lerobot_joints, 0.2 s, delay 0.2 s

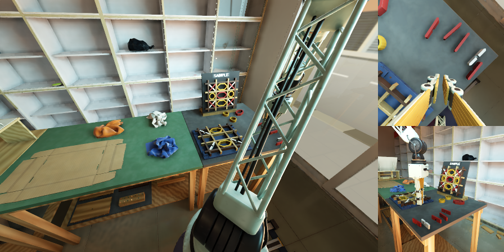R joints 85 33 106 1 42 3, 93 -726 96, 1 1 -100, -100 -2 -1, 12. Torso joints 28. Base. Camera 38 145 651, 52 -59 -61, -75 -66 0
{"j1.pos": 85.4, "j2.pos": 32.6, "j3.pos": 106.3, "j4.pos": 1.2, "j5.pos": 41.6, "j6.pos": 2.5, "grip.pos": 7, "t1.pos": 28.0, "forward.pos": 0.0, "left.pos": 0.0, "turn_left.pos": 0.0}

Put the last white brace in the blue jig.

{"j1.pos": 89.8, "j2.pos": 35.1, "j3.pos": 101.0, "j4.pos": 0.6, "j5.pos": 43.9, "j6.pos": 16.0, "grip.pos": 7, "t1.pos": 28.0, "forward.pos": 0.2, "left.pos": -0.1, "turn_left.pos": 0.0}
